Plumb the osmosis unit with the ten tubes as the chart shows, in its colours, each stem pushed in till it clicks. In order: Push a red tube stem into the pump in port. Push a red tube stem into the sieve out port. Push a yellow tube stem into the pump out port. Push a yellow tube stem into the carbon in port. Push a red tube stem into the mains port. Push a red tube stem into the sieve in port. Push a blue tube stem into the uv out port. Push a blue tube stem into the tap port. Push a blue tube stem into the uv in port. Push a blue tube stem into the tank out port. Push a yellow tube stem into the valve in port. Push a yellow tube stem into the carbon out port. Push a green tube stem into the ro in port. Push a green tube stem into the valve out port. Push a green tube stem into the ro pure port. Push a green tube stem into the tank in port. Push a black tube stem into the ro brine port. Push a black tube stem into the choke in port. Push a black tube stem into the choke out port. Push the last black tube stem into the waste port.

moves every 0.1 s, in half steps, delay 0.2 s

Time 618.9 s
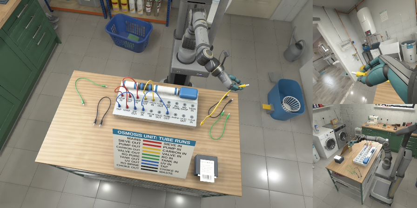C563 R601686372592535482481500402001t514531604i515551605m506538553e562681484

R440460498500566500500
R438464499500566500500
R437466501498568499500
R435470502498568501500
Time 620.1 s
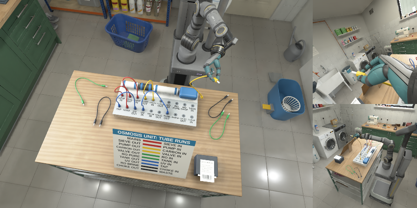C563 R564671371516534407401500483001t515531604i515551605m506538553e569680494

R439494510500552500500
R453496505500542500500
R463498504502532501500
R477500500t504522490
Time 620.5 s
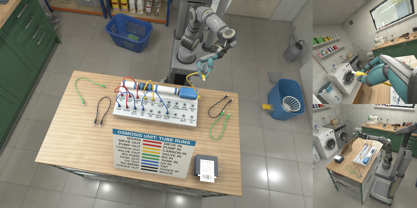C563 R553669373485534407401500516001t515531604i515551605m506538553e562681484

R487500501t504519492i501481492
R496500501499502502500t503512495i499487495
Rt502510497i500490497
R498500499t500510497
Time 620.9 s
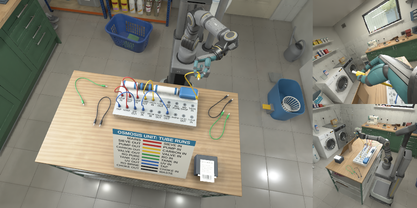C563 R550669373478535409403500524001t517531604i513551605m506538553e561682480

hold
Rt499510497
hold
hold
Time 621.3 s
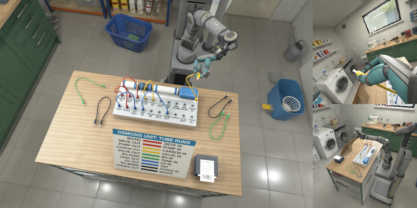C563 R550669373477534409403499524002t517531605i513552606m506538553e561682480

R498522499
R499548498
R498584499
R498608499t499511496i502488496
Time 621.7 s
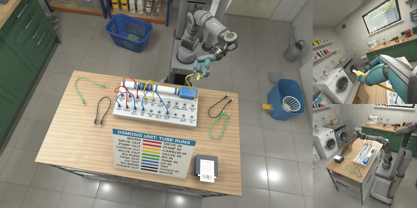C563 R550673373477534409403499524002t517531605i513552606m506538553e561681481

R498626499t499514495i502486495
R498630499504500499500t499516494i502484494
R497622497523496500500t500518493i503481493
R495608496543494502500t501520491i504479491
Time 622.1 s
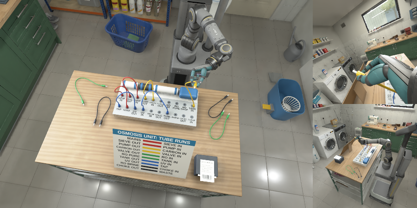C563 R550693373477534409403499524001t515531605i513552605m506538553e563681485

R493596496560490502500t501522490i504478490
R488592497566488502500
R480590498566488502500t501519492i504479491
R468588501566488502500t500513495i501486494
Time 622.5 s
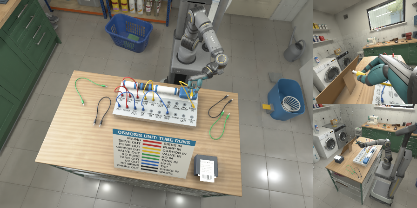C563 R549712373481559422402491518001t515531604i514552606m506538553e560682481

R455584504567488505500t499509497i501489497e461520456
R444576507567488505500
R433570508567490505500
R426562510566490502500i502489496
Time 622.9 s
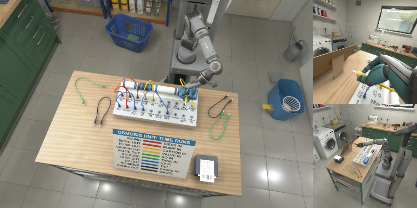C563 R542728375484585450401484505002t514531605i513552606m506538553e554685474

R422558511566488502500
R417554514565488504500
R417552514567488505500
R417552514567488505500t501512496i502488496
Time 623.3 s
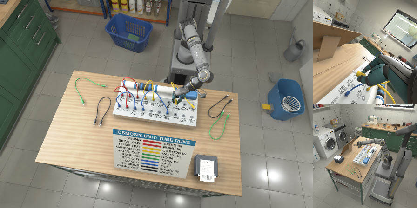C563 R529739378484598487402483491002t514530605i513552605m506538553e547690466

R418554512567488505500t501514495i502486495e466558443
R418556512565488504500t500512496i502489496
R420560513565488504500t500514494i502486495
R423564514565488504500t501516493i503484494
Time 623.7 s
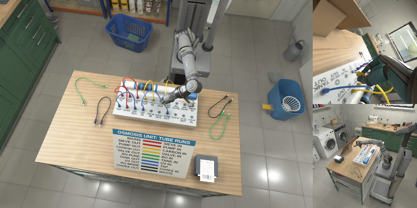C563 R515749381481595526403487478002t515530605i513551605m506538553e542700456

R432572512567488506500t500519492i503482493
R439578510565488506500t501520492i504480492
R455580506553490505500t501522490i504478490
R472578504537492502500
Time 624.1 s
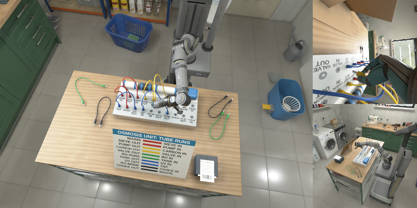C563 R502761384475577559406495467001t514531604i513551605m506538553e541714445

R487566502520496502500t501519492i504481492
R495554503t500512496i501487496
R498532501t500509497i497490496
Rt504509497i494490496
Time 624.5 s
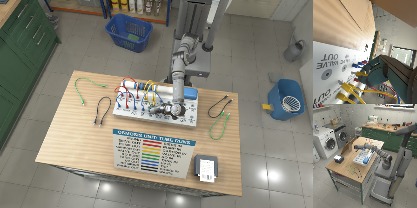C563 R498773385473565571407500464000t511532604i521550605m506538553e541724440

Rt506510497
Ri501490497
hold
hold
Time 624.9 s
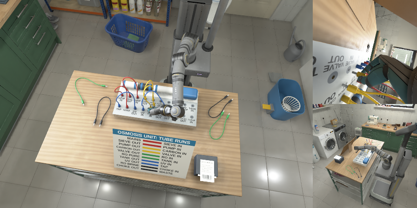C563 R498775385473565571407500464002t515530604i513551605m506538553e541725440

Rt499511497
hold
hold
R505502497
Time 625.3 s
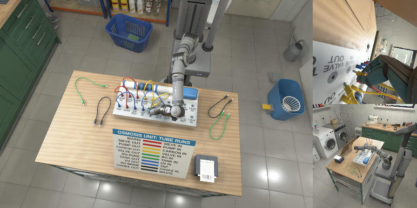C563 R498775385473565571407500464002t515530605i513552605m506538553e541725440

R512504493
R514506494
R507504496
R500504500
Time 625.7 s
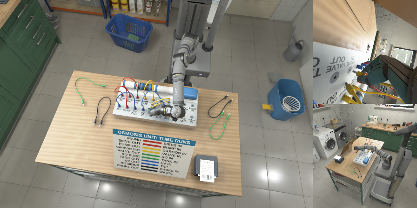C563 R500775384472565571407500464002t515531605i513552605m506538553e542726439

R498506501
R498506501
R497506503
R497504503
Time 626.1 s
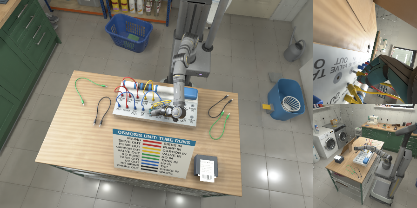C563 R500776384472565571407500464002t515531605i513552605m506538553e542726439

R498504501
R498504499
R498506499
hold
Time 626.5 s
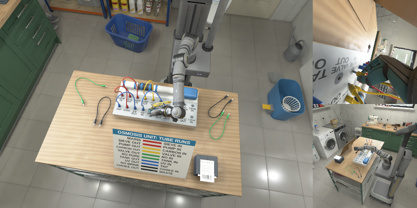C563 R499777385473565571407500464002t515531605i513552605m506538553e542727439

hold
Rt500513495i502487495
Rt500515494i502484494
Rt501517493i503482493
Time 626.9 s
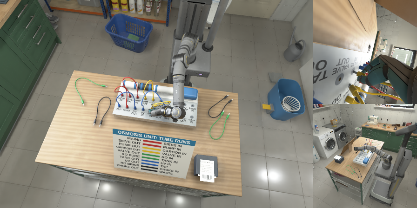C563 R499777385472565571407500464002t514531605i513552605m506538553e542727439

Rt501519492i503481492
R499498502t502521491i504479491
R499494502t502522490i505478490
R500492500t501520491i504479491
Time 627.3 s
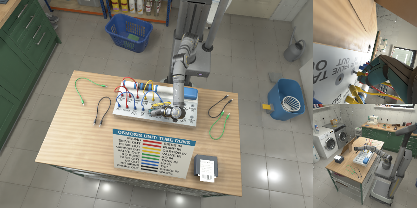C563 R499777385472565571407500464001t514531604i513552605m506538553e542727439

Rt500514495i503485495
Rt500509497i502489497
R501500498
R501502498
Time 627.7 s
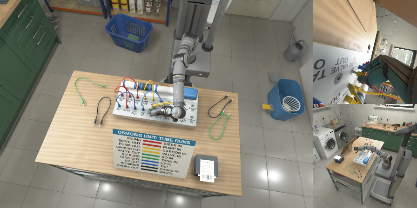C563 R499777385473565571407500464002t514531604i514552606m506538553e542726439

R501504498
R500506500
R500506500
R499506502
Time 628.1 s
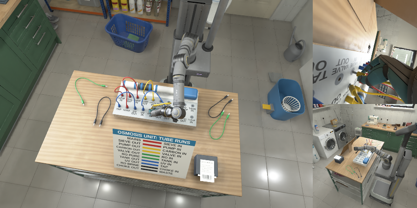C563 R500777384473565571407500464002t514530605i513552606m506538553e542727439

hold
Rt500512495i502487495
Rt499510496i501489496
hold
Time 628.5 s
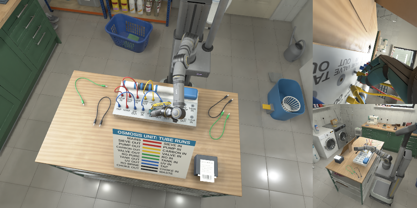C563 R500778384472565571407500464002t514531604i513552605m506538553e542727439

hold
R500498500i502489497
hold
R500498500498500499500t499512496i502488496e493500504
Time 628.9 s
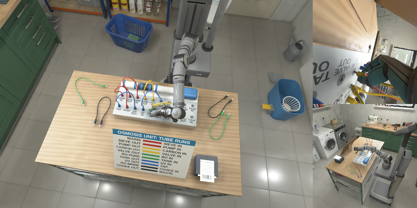C563 R500778384472565571407500464002t514530604i513552605m506538553e542727439

R496500501481500493500t499513496i502486495
R491498504463500485500t500513496
R492500506463500485500
R496502505t501514495
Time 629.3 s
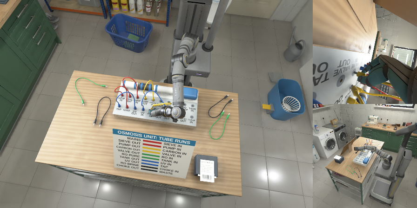C563 R499778384475572565407500464002t513530604i513551605m506538553e539723441

R499510502
R498512499t503515495i503485495
R498516501t503518493i503482493
R500516500t504521491i504480491
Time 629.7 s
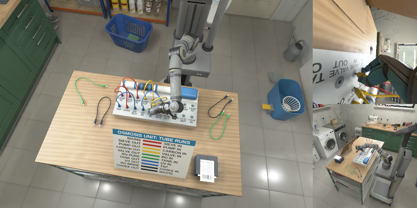C563 R499779385478579557407500464002t512531604i513551605m506538553e536719445

R502518501t504523490i504477490
R502518501t505525488i505475488
R503522503t506528486i506473486
R503524503501498498500
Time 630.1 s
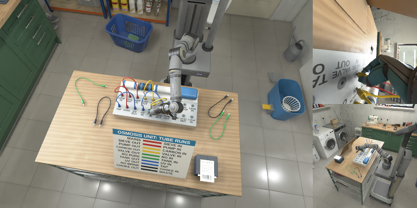C563 R499781385477579557407499464001t511531604i513551605m506538553e536719444

R501526504
R498526506t505526487i506472486
R499522504
hold
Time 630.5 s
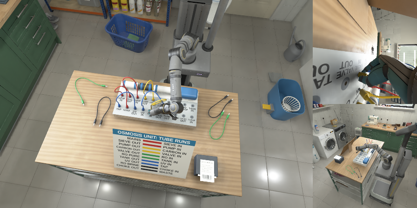C563 R499782385477579556407499463000t511532604i513552605m506538553e536720444

hold
R499518504
R498512501
R498506501
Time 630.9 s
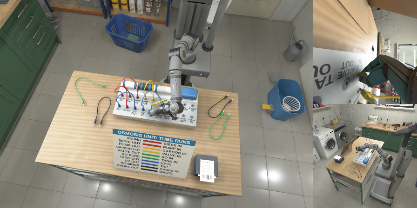C563 R499783385477579556407499463000t509533603i513552605m506538553e536720444

R498506501
hold
hold
hold
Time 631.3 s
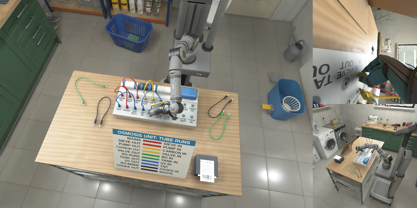C563 R499782385477579557407500463000t510532604i513552605m506538553e536720444

hold
hold
Rt504518492i504481492
Rt501504499i501495499
Rt500499500i499501500
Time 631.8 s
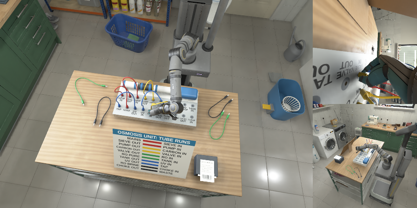C563 R499782385477579557407500463000t510532604i513552605m506538553e536720444

Rt500499500i498501500
Rt500498500i499502500
Rt500498500i499502500
Rt501491500i499507500m500500502
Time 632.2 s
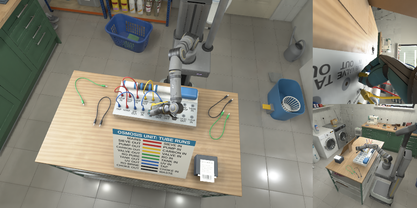C563 R499783385477579557407500463004t510530604i513554605m506538553e536720444

Rt502489500i500510499m500499505
Ri500511500m500499504
Ri501509500m500499506
R498498499t501498501i500506501
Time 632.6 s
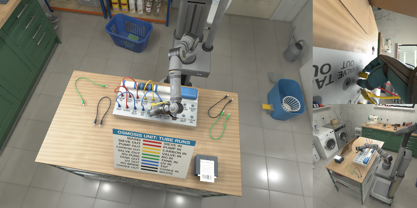C563 R499783385478579557407500463016t511520604i512561605m506537557e536720444

R499488496498498499500i500500501m500500504
R499474489495496496500t502507499i501494500
R501454482491494495500t502516496i502483497m500500499
R503438474490488493500t500498500i500498500m499500500
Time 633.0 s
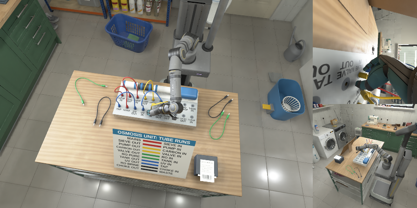C563 R499781384477580556407500462018t512520604i513564605m506537562e536719445

R509418467484478491500i499502501m500500501e497458526
R517402461480466488500t499491502e493446540
R528394460477458487500m500500501
R542396462479452486500
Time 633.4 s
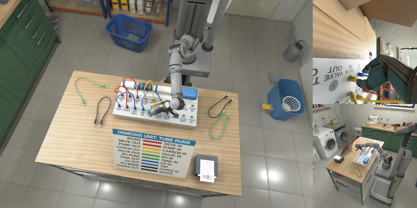C563 R500769378476586546412501452016t512520604i513560606m505537562e535712449

R559404467485452487500
R574412473490452491500
R587420479493452494500
R593426481495452495500e514464531
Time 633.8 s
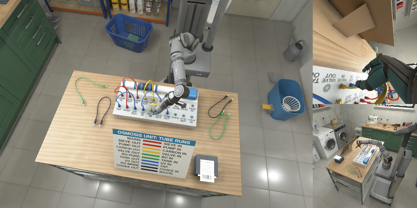C563 R510751371472592529430501429017t512518605i513560606m505537562e537702457

R596430484497452495500e511472526
R594434485498452493500
R587438487497456495500
R574446488497462495500
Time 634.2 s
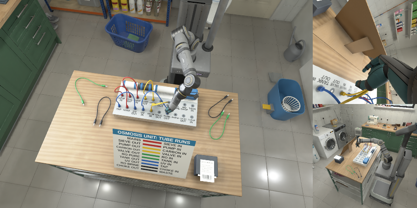C563 R526739368468593518454501411017t512518605i513560606m505537562e539696462

R559456490499470496500
R542468491499478498500
R524482496
hold
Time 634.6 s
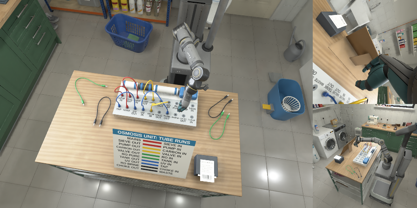C563 R538730366467594510473501404017t512518605i513560606m505537562e541694464

hold
R498500499501500498500
hold
hold
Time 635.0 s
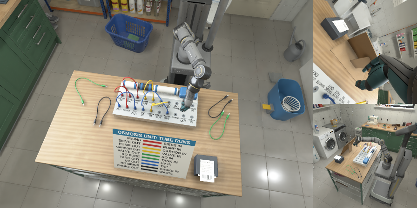C563 R540729366467594509475500403017t512518605i513560606m505537562e542694464

R501510513504492507500
R505520526510482515500
R510532544518470524500
R515540558523462529500e500476544
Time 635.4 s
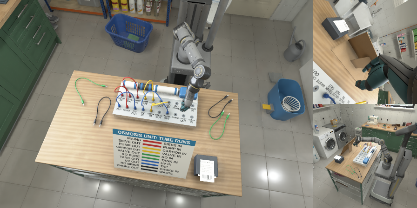C563 R540731368463593509479502402017t512518605i513560606m505537562e541693465

R516546567528456535500
R517550571528454539500
R515550571528454539500
R513554572528454539500
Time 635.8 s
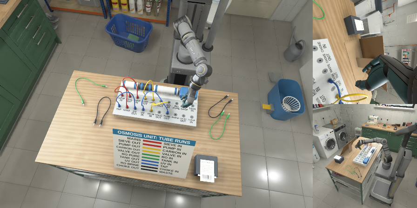C563 R542738379443582510503514401017t512518605i513560606m505537562e542688474

R503560569529454537500e526478549
R489566568529454537500e523482544
R462578560529454537500
R440588551529454537500
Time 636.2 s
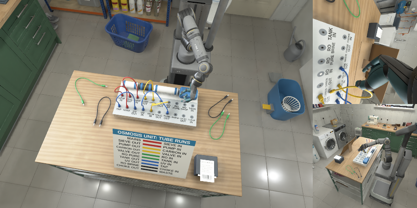C563 R542748391423564503524534409017t512518605i513560606m505537562e547683483

R420594542528456535500
R412592531526458532500
R417582520521466527500e451520484
R428572511513476518500e441526479
